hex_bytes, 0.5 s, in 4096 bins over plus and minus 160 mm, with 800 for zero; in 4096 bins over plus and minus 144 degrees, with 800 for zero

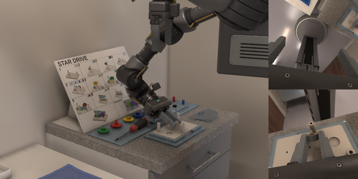R 153 548 1393, 67 47 -57, -65 0 -76, 22. L 80 199 1131, 0 100 0, 37 0 93, 110. Camera 593, 0 29 96, 100 0 0

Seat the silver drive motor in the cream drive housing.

76C805842800800800FFF800800800800800800000
